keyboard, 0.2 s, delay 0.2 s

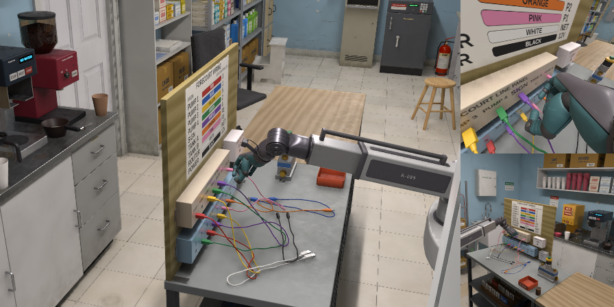R 30 815 1657, -48 86 -15, -18 6 98, 10, tips 18 27 104, 18 69 105, 6 36 87, -8 31 78, -18 32 70. Base. Camera 1028, 1 40 92, 100 -2 0

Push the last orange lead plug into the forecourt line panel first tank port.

> d5 r1 s2 q8 l1
